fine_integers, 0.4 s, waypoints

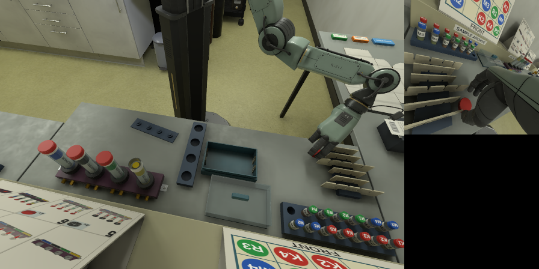R 662 -87 44, -1 0 -100, -15 -99 0, 49, tips 20 22 148, 31 90 150, 8 90 150, -13 49 80. Base. Camera 572 -648 622, -38 43 -82, 73 68 2
66242,-8717,4420,-31324,2302,90,4942,1962,2165,14844,3106,9005,15003,800,9029,14987,-1344,4853,7955,0,0,0

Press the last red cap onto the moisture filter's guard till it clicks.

65973,-8691,2651,-31320,2294,93,4887,1961,2220,14844,3104,8901,15003,802,8930,14985,-1347,4872,7897,3,0,3
